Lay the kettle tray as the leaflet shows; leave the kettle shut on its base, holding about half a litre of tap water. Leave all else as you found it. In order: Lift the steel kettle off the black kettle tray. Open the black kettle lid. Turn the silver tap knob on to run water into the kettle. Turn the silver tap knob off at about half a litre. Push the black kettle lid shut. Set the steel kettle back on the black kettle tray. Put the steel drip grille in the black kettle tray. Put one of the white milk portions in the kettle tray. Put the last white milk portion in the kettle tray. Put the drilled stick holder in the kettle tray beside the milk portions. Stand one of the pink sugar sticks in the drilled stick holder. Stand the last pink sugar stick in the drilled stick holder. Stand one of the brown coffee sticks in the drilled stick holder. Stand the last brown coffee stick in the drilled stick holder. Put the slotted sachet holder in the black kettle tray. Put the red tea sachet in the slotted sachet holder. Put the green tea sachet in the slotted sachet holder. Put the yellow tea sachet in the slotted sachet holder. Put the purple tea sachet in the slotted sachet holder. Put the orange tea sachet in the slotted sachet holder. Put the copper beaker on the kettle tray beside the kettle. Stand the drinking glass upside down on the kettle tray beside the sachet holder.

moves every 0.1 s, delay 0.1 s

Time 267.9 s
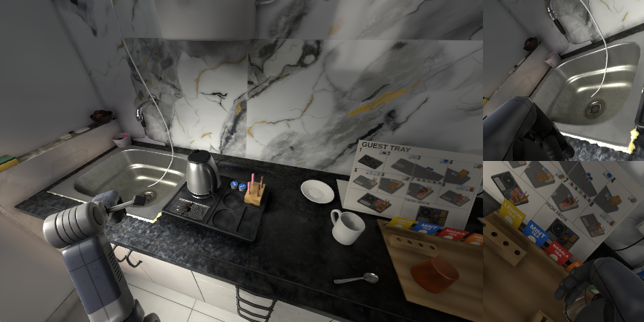C538 R677622290500600500523500597035t515521625i524570625m506572625r490540566l479539559e615603227 L402620336488597522548525416000t521456580i517452625m506456574r490460566l478461560e442640264

Rt500505500i500495500m500495500
R499498499t500505500i500495500m500495500
R499498499t500505500i500495500m500495500
Rt500505500i500495500m500495500
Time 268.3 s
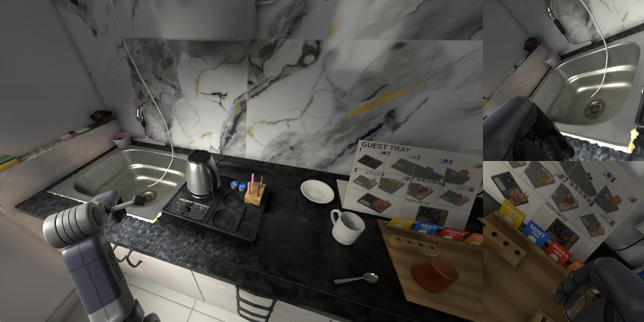C538 R677622290500600500523500597022t515528625i524563625m506566625r490540566l479539559e616603227 L402620336488597522548525416000t521456580i517452625m506456574r490460566l478461560e442640264

Rt500505500i500495500m500495500
Rt500505500i500495500m500495500
Rt500505500i500495500m500495500
Rt500505500i500495500m500495500
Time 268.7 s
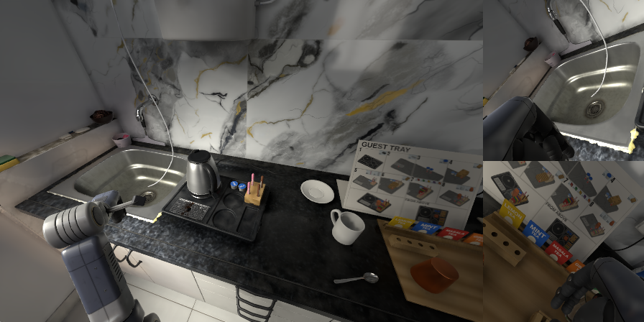C538 R677622290500600500523500597009t515534625i524557626m506559625r490540566l479539559e616603227 L402620336488597522548525416000t521456580i517452625m506456574r490460566l478461560e442640264

Rt500505500i500494500m500495500
Rt499506500m500495500
Rt499506500m500495500
Rt501513495i498493497m500494497r500501499l500500499
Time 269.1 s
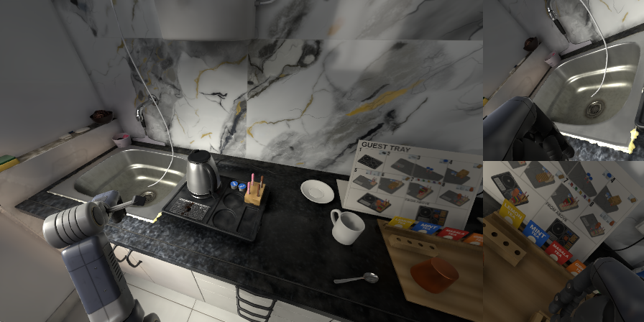C538 R677622290500600500523500597000t515540625i524551626m506553626r490540566l479539559e616603227 L402620336488597522548525416000t521456580i517452625m506456574r490460566l478461560e442640264

Rt503523490i497489495m499489494r500500497l500500497
Rt503522490l501500497
Rt502515494i498493497m499493497r500500497l501501497
Rt501505498i498497499m500498499r500500497l501501497
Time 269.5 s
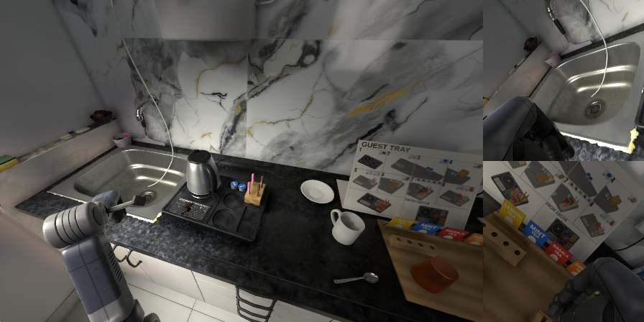C538 R677622290500600500523500597000t515545623i524549625m505550624r490540563l479539557e616603227 L402620336488597522548525416000t521456580i517452625m506456574r490460566l478461560e442640264

Rt500501499i499500500m501500500r500500497
Rt500501499r500500497l500500498
Rr500501499l500501499
Rm499499500r499502500
R503505497500501500500t500499500i501503501m500504501l500500501
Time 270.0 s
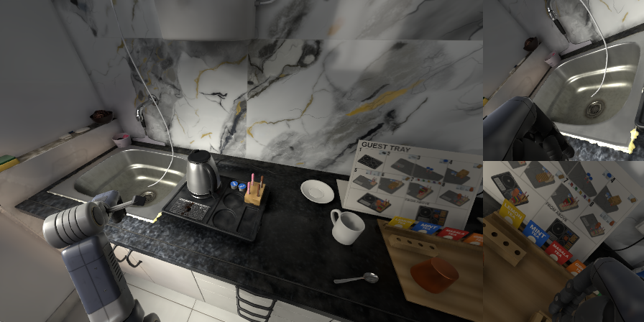C538 R677622290500600500523500597000t515542624i524550625m506551625r491540559l479540553e616603227 L402620336488597522548525416000t521456580i517452625m506456574r490460566l478461560e442640264

R509515495500502500500t499480503i503518503m500520503r500500502l501499502
R516526492500503500500t499461502i501539502m501539502r500498504l500499504
R521534490500504500500t500458500i500539499m500539499r500498504
R521535490500504500500t501473498i498525497r500499503l500500503
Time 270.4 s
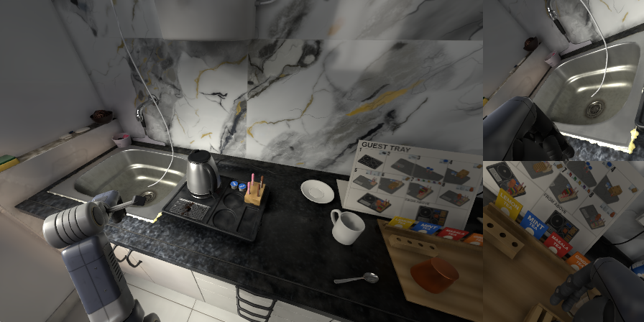C538 R681629289500600500526500597033t514523627i526570629m506572628r490540562l479540556e615604228 L402620336488597522548525416000t521456580i517452625m506456574r490460566l478461560e442640264

R517529492500503499500i498512497r500500502
R511518494500503499500m500503499
R504506497r500501501l500499501
R500500499
